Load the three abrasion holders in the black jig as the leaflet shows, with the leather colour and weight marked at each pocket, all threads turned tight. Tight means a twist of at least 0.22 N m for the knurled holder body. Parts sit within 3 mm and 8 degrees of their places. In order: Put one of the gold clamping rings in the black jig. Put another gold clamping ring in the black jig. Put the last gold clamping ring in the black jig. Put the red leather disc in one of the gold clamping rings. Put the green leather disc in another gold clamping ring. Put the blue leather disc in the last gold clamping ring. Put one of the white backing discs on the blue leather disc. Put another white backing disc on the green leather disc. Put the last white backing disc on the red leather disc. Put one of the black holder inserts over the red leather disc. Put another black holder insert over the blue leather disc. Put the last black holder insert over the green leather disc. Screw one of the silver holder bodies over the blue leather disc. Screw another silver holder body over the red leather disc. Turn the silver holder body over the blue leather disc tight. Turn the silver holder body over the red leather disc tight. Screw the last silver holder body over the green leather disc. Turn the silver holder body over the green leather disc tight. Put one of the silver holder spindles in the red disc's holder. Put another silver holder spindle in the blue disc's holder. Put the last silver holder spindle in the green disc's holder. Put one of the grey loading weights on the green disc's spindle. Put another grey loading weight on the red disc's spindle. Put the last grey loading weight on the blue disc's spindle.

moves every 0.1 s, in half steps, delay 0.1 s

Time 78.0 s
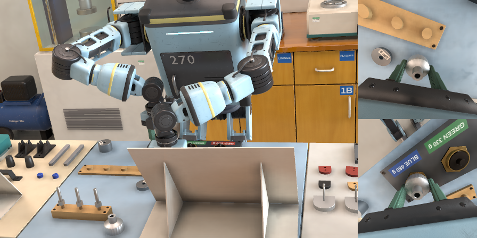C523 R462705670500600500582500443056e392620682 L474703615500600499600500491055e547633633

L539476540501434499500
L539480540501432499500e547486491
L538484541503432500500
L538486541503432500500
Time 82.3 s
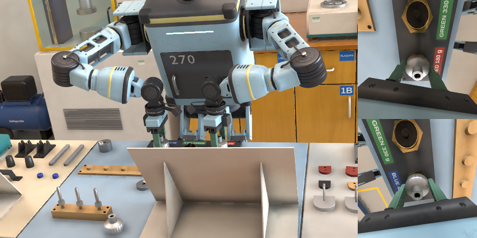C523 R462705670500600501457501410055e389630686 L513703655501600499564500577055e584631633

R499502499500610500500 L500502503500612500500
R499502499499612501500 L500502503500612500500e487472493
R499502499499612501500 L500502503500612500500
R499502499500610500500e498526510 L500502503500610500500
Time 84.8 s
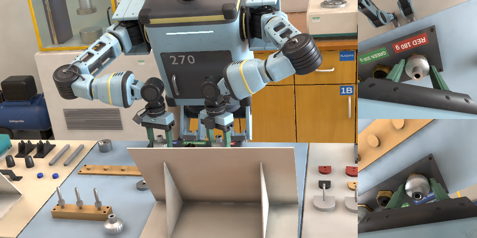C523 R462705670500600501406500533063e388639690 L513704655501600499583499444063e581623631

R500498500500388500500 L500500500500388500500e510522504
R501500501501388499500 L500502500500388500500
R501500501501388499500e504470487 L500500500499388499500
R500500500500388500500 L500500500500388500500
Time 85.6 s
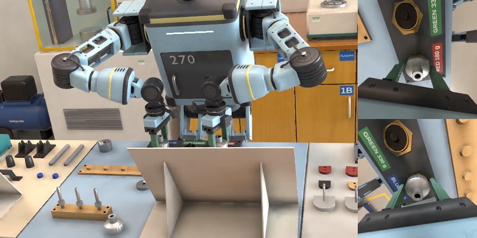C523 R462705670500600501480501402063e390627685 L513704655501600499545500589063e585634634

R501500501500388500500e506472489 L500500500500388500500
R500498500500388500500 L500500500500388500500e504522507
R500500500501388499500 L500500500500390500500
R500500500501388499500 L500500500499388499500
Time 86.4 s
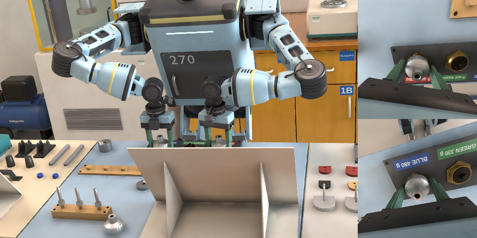C523 R462705670500600501600500492063e393616681 L513704655500600499406501533063e588647639

R500498500500388500500 L499500499500388500500
R500500500500388500500 L500500500500388500500
R500500500501394499500e513476493 L500502500500394500500e503526514
R500500500500418500500 L500500500500418500500
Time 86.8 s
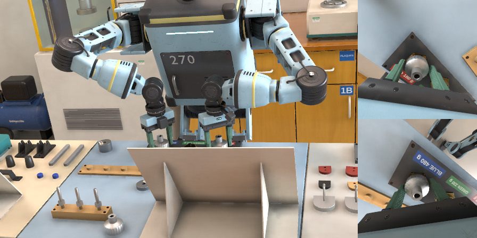C523 R462705670500600501572499570063e396610679 L513704655501600499413500451063e588653642

R500500500500444500482 L500500500500444500482
R501500501500472500500 L499500501500472500500
R500500500500492500500
hold
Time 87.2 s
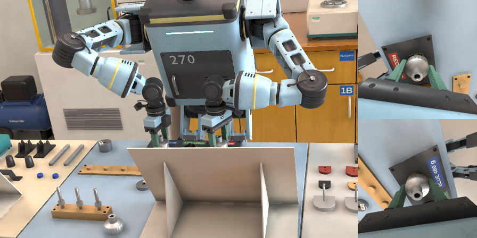C523 R462705670500600501543499590055e397609678 L513704655501600499435500424055e588655643

hold
hold
R497500500500536500500 L500500500500536500500
R497502500500574500500 L499502501500572500500
R497502500500596500500e491518506 L500502503500594500500e499472484
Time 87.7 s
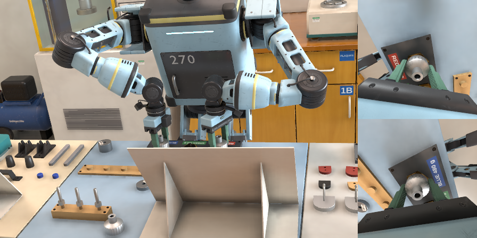C523 R462705670501600501559499581055e396611679 L513704655501600499422500437055e588653642

R497502500501606501500 L500502503500606500500
R497502500501610501500 L500502503500610500500
R499502501500612500500 L500502503500612500500
R499502501500614500500 L501502501500612500500e495468486
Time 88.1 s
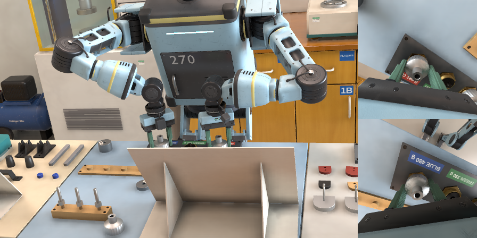C523 R462705670501600501599499515055e393616681 L513704655500600499401501512055e588647639

R499502501500614500500 L501502501500612500500
R500502500501612501500e493522507 L501502501500612500500
R500502500501612501500 L501502501500612500500
R500502500500614500500 L501502501500612500500
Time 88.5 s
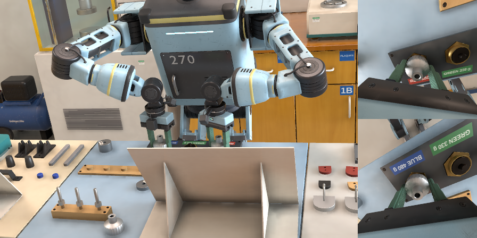C523 R462705670500600501576500435055e391621683 L512704655500600499443501582055e586640636

R500502500500614500500e491526508 L501502501500612500500
R500502500501612501500 L501502501500612500500e492470489
R500502500501612501500 L503502500500612500500
R499502499500612500500 L503502500500612500500
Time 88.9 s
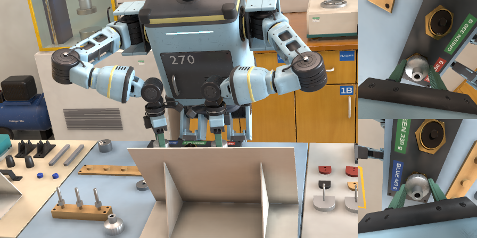C523 R462705670500600501501501400055e389627685 L512704655500600499525501597055e585634634

R499502499500612500500 L503502500500612500500
R500502497501612501500e497526508 L501502499500612500500e489472491
R500502497501612501500 L501502499500612500500
R500502497500614500500 L501502499500612500500
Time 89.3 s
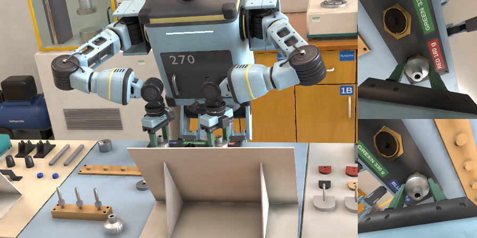C523 R462705670500600501426501433055e388633687 L513704655500600499589500545055e583628632

R499502499499612501500e497526511 L500502500500612500500e487472493
R497502497500612500500 L500502500500612500500
R499502496500612500500 L500502500500612500500
R497502497500612500500e501526510 L500502500500612500500
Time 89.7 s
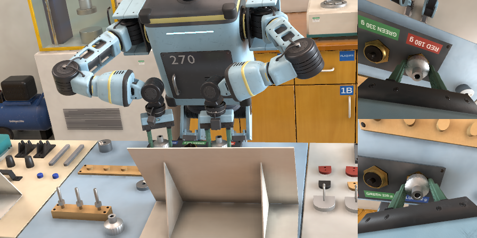C523 R462705670501600501401501511055e388639690 L513704655501600499593499463055e580623631

R497502497499612501500 L499502499500612500500e489472494
R496502496499612501500 L499502499501612501500
R496502496500608500500 L500502500501606501500
R494502497500586500500 L499502501500582500500
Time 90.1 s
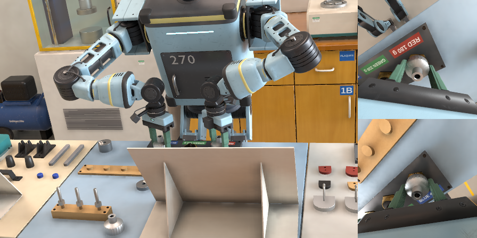C523 R463706670501600501442500582055e388645693 L513704655501600499534499406055e578617630

R494502497500556500510 L499502501500556500510e487484498
R494502497500528503508 L499502501501530501508
hold
hold
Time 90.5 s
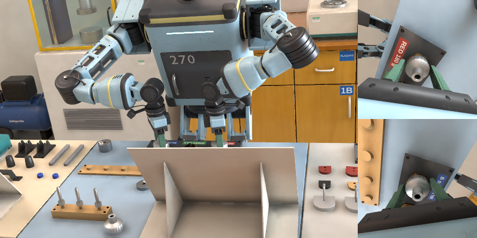C523 R462706670500600501475499597063e388647694 L513704655501600499499499400063e577615630

R501500499500500500500
hold
R500500500
hold
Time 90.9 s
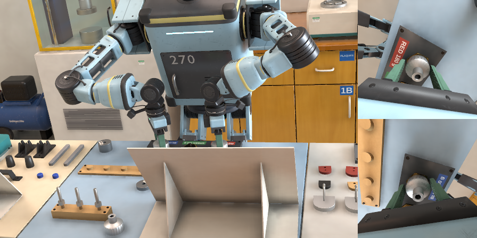C523 R462706670500600501475499597063e388647694 L513704655500600499499499400063e577615630

hold
R501500501500464500500e497486494 L500500497500464500500
R501500501501426499500 L500500497500428500500
R503498500501406499500 L500500500500406500500
R503500500499396499500e497472486 L500500500499394499500
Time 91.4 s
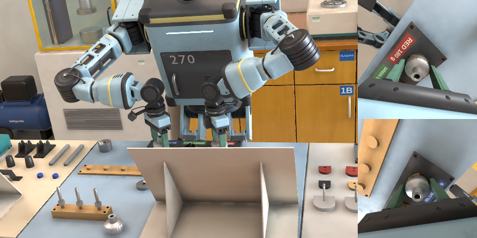C523 R462706670500600501435499576063e388644692 L513704655500600499544499410063e579619631

R500500500499390499500 L500500500500390500500
R500500500500388500500 L500500500500388500500e511522503
R500500500500388500500 L500500500500388500500
R500500500500388500500e502470487 L499500501500388500500
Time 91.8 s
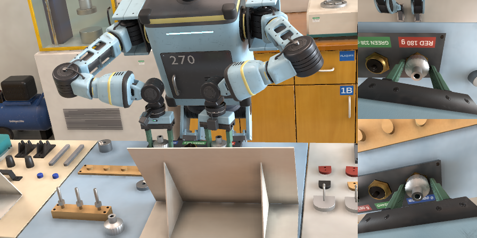C523 R462706670500600500400500502063e388638689 L513704655501600499596499473063e581624631

R500498500501388499500 L500500500500388500500
R500498500501388499500 L500500500500388500500
R500500500500388500500e504472487 L500502500500388500500
R500500500500388500500 L500500500500388500500e507522507
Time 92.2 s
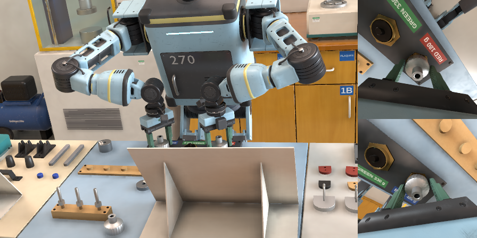C523 R462706670500600501433501426063e389631686 L513704655501600499584500555063e584631633

R500500500500388500500 L500500500500390500500
R500500500500388500500 L499500499499390501500
R501500501501388499500e507474490 L500502500499388499500
R500500500501388499500 L500500500500388500500
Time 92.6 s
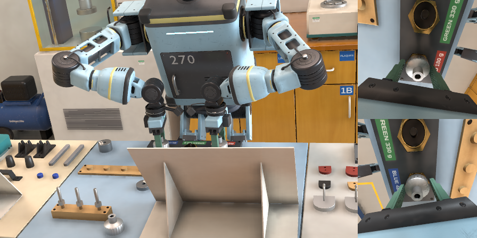C523 R462706670500600501512501401063e390626684 L513704655501600499515501599063e585636635

R500500500500388500500 L500500500500388500500e506524509
R501500501500390500500e509472489 L500500500500388500500
R501498499500388500500 L500498500500388500500
R501500499501388499500 L500500500500388500500
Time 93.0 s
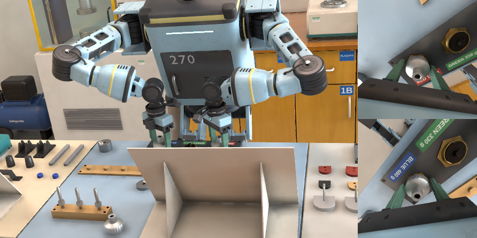C523 R462705670500600501582500443063e392620682 L513704655500600499435501576063e587642637

R500502500501388499500e509474492 L500502500500388500500
R500500500499388499500 L500500500500388500500
R500498500500388500500 L500500500499390499500e501526510
R500500500500388500500 L500500500499388499500
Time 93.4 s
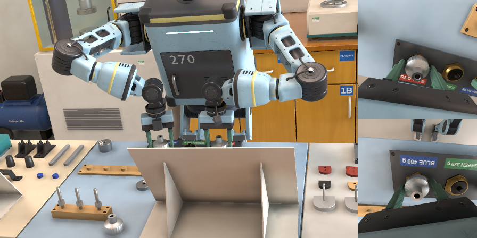C523 R462706670500600501597499524063e394614680 L513704655501600499400501502063e588648640

R500500500500390500500e513470490 L499498499500388500500
R501500501500394500500 L499500501500394500500
R500498500500416500500 L500502500500418500500
R500500500500444500482 L500500500500444500482
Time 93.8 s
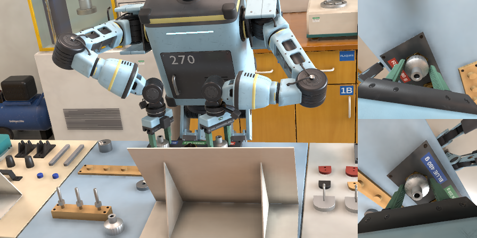C523 R462706670500600501554499584063e397609678 L513704655501600499426500433063e588655643

R500500500500472500500 L500500500500472500500
hold
hold
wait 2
R497500500500536500500 L499502501500536500500e499484490
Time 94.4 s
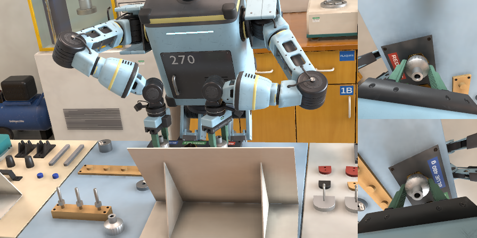C523 R462706670500600501543499590055e397609678 L513704655501600499435500424055e588656644

R497502500500574500500 L499502501500572500500
R497502500500594500500e491518506 L499502501500594500500
R497502500500606500500 L500502503500606500500
R497502500501612501500 L500502503500610500500
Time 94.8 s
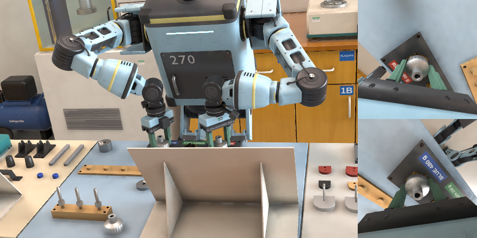C523 R462706670501600500584499554055e395613679 L513704655501600499405501470055e588650640

R499502501501612501500 L500502503500612500500e497470486
R499502501500612500500 L500502503500612500500
R499502501500614500500 L501502501500612500500
R500502500501612501500e493524507 L501504501500612500500e496470487
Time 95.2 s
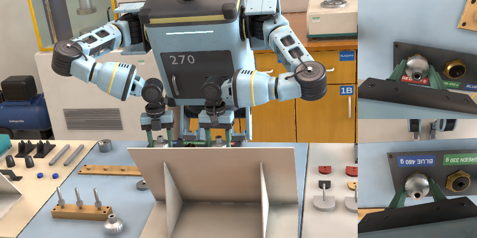C523 R462706670501600501596500472055e392619682 L512704655501600499414501552055e587644638

R500502500500612500500 L501504501500612500500
R500502500500612500500 L501504501500612500500
R500502500501612501500e494526508 L501504501500612500500
R500502500501612501500 L501504501500612500500
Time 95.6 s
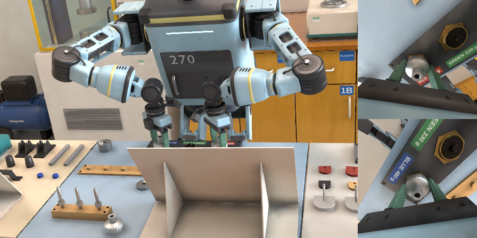C523 R462706670501600501542500409055e390624684 L512704655501600499482501598055e586637635

R500502500500612500500 L503504500500612500500
R500502500500612500500e494526508 L503504500500612500500e492470489
R501502499501612501500 L503504500500612500500
R500502497501612501500 L503504500500612500500
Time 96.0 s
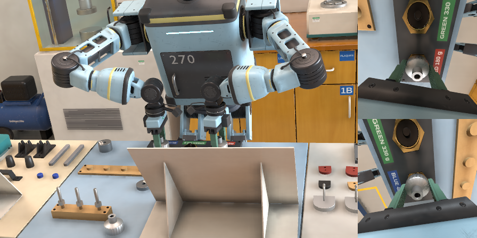C523 R462706670500600501460501408055e389630686 L512704655500600499562501578055e584631633

R500502497500612500500 L501504499500612500500
R500502497500612500500e497524511 L501504499500612500500
R499502496500612500500 L501504499500612500500
R499502496500612500500 L501504499500612500500e486470494
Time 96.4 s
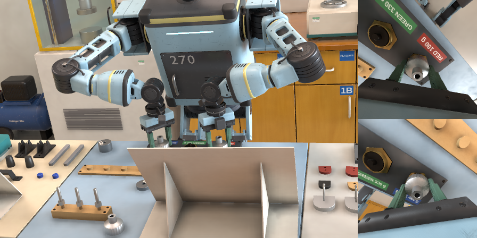C523 R462706671501600501405501469055e388636689 L513704656500600499600500505055e582626632

R499502496499614501500 L501504499500612500500
R497502497499612501500e500526511 L501504499500612500500
R496502496500612500500 L500504500500612500500
R496502496500612500500 L500504500500612500500
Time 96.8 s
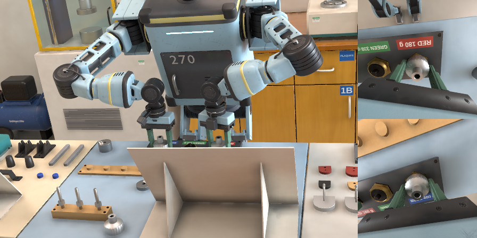C523 R462706671501600501414500551055e388642692 L513704655501600499569499428055e579620631

R496502496500608503500e501526513 L500504500500606500500e484474496
R494502497500584503500 L500504500500584500500
R494502497499556501510 L500504500500556500510
R494502497500530500508 L499504501500528500508
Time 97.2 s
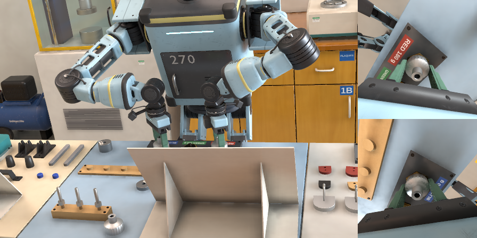C523 R463706670501600501467499594055e388647694 L513704655501600499507499400055e577615630

hold
hold
hold
hold
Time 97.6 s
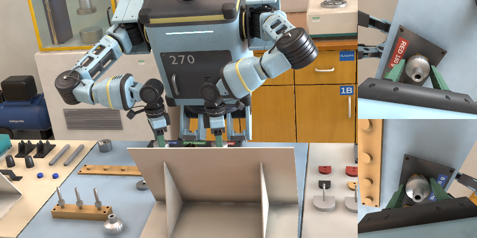C523 R462706670501600501476499597063e388648694 L513705655501600499499499400063e576616630

hold
R501500501500464500500 L500498497500464500500
R503500500500426500500e500478486 L500498497500428500500
R503500500500404500500 L501500499500406500500
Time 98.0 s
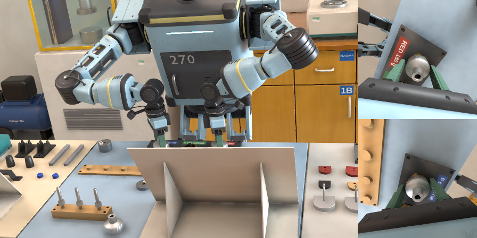C523 R462706670501600501458499591063e388645693 L513705655501600499518499402063e577617630

R500500500500394500500 L500500500500394500500
R500500500500390500500e499470487 L499500501500390500500e511522503
R500500500500388500500 L500502500500388500500
R500500500500388500500 L501500499500388500500
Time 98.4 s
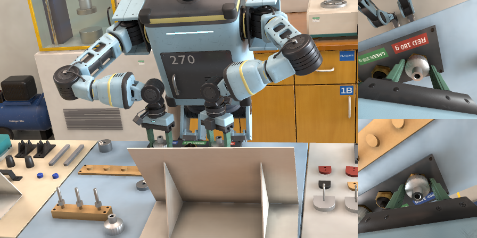C523 R462706670500600501405500533063e388639690 L512705655501600499583499444063e580623631

R501500501501388499500e502470487 L500500500500388500500
R503498500501388499500 L500500500499388499500
R500498500500390500500 L500502500499388499500e507524504
R500500500500388500500 L500502500499388501500
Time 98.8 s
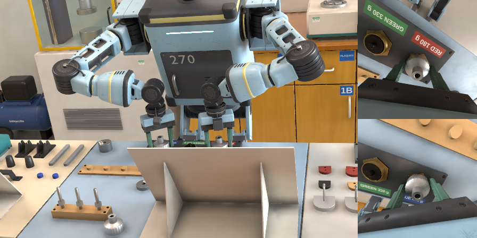C523 R462706670500600501413500450063e389633687 L513705655501600499597499526063e583629632

R500500500501388499500e503470489 L499500501499390501500
R500500500501388499500 L500498500500388500500
R500500500499388499500 L499500499500388500500
R500500500499388499500e506472489 L500502500500388500500e507524507
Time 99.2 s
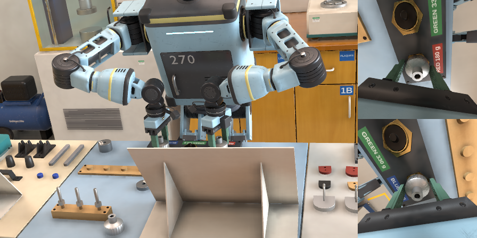C523 R462706670500600501480501402063e390628685 L513705655501600499545500589063e585635634

R500500500500388500500 L500500500500388500500
R500500500500390500500 L500498500499388501500
R500500500500388500500e510472490 L500500500500388500500
R500500500500388500500 L500502500500388500500
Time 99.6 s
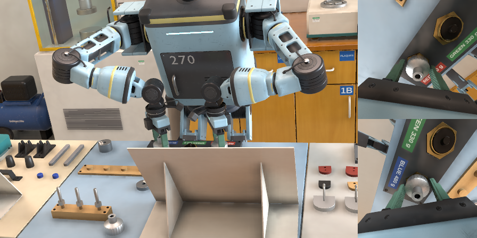C523 R462706670500600500560500420063e391621682 L513705655501600499462501593063e587641636

R500500500500388500500 L500502500500390500500e504524510
R500500500503388500500 L501500501500390500500
R501498499500388500500e514472489 L500498500500388500500
R500500500500388500500 L499500499500388500500
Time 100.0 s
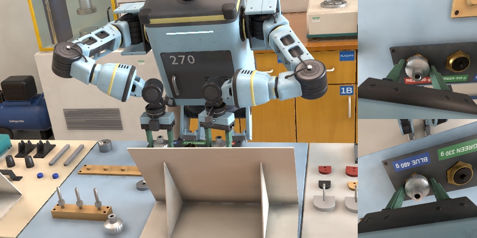C523 R462706670500600501600500493063e394616680 L513704655500600499406501533063e588647639

R501500501500388500500 L500502500500388500500
R500500500500390500500e514474492 L500500500500388500500e500528514
R500500500500394500500 L500500500500392500500
R500498500500416500500 L500500500500418500500
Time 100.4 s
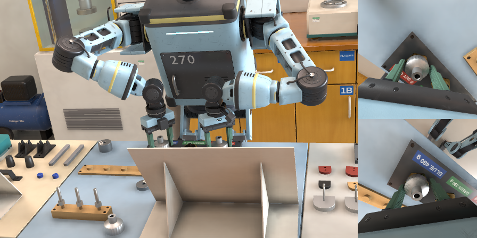C523 R462706670500600500572499569063e397610678 L513704655500600499413500451063e589653642

R500500500500444500482 L500500500500446500482
R500500500500472500500 L499500499500472500500
hold
hold
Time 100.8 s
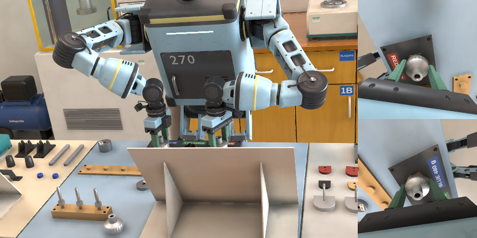C523 R462706670500600500543499590055e397609678 L513704655500600499435500424055e589656644

hold
hold
R497502500500536500500 L499502501500536500500
R497502500500572500500e493512504 L499502501500572500500e497476486
R497502500500594500500 L500502503500594500500
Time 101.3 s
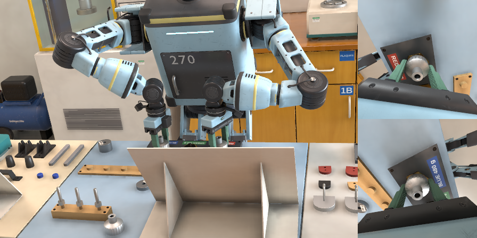C523 R462706670500600500559499581055e396610678 L513704655500600499423500437055e588653642

R497502500500604500500 L500502503500604500500
R497502500500610500500 L500502503500610500500
R499502501500612500500e489524508 L500502503500610500500e495468483
R499502501500612500500 L501502501500610500500
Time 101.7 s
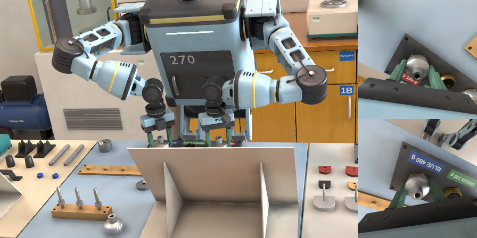C523 R462706670500600500599500516055e394616680 L513705655500600499401500510055e588647639

R499502501500610500500 L501502501500610500500
R500502500500610500500 L501502501500610500500
R500502500500610500500e491524508 L501502501500610500500e493470487
R500502500500610500500 L501502501500610500500
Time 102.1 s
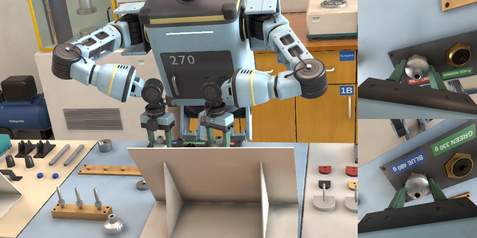C523 R462706670500600500578500438055e391621682 L512705655501600499441501581055e586641636

R500502500500612500500 L501502501500610500500
R500502500500612500500e493526510 L501502501500610500500
R500502500500610500500 L503502500500610500500
R501502499500610500500 L503502500500610500500e492470491
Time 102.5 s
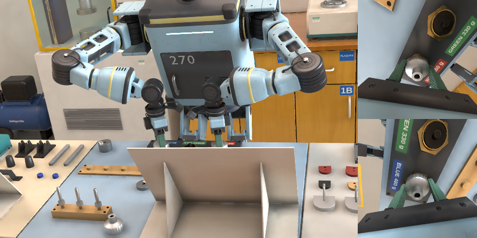C523 R462706670500600500506500400055e390627685 L512705655501600499520501598055e585635634

R500502497500610500500 L503502500500610500500
R500502497500610500500e496526510 L501502499500608500500
R500502497500610500500 L501502499500610500500
R500502497500610500500 L501502499500610500500e487472493
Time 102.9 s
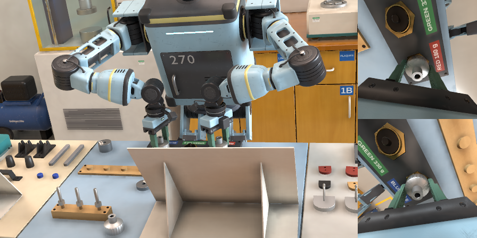C523 R462706670500600501430501428055e388633687 L513705655501600499586500551055e583630633

R499502496500610500500 L501502499500610500500
R499502496500610500500e497524511 L501502499500610500500
R499502496500608500500 L500502500500606500500
R499502496500594500500 L499502499500594500500
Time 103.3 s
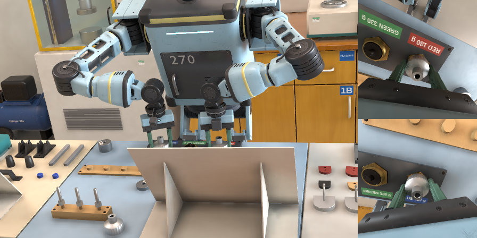C523 R462706671501600501400501503055e388639690 L513705655501600499596499471055e581624631

R497502497500580500500 L500502500500580500500e489478497
R496502499499562501500 L499502499501560501500
R497502497500542500500 L499502499500540500500
R497502497501524501500 L500502500500524500500
